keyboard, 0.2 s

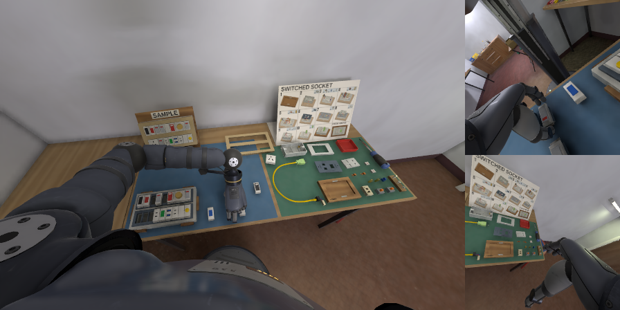R 528 304 122, 0 100 0, 46 0 89, 96, tips 15 -12 123, 21 106 124, 4 106 125, -13 107 122, -28 104 102. L -6 625 201, 0 100 0, -11 0 99, 53, tips 15 -12 125, 24 -81 126, 7 -81 126, -10 -40 66, -21 -39 60. Base. Camera 655, 0 80 60, 100 0 0

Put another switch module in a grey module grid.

L> x21 thumb 0 -3 0 index 0 4 0 middle 0 4 0
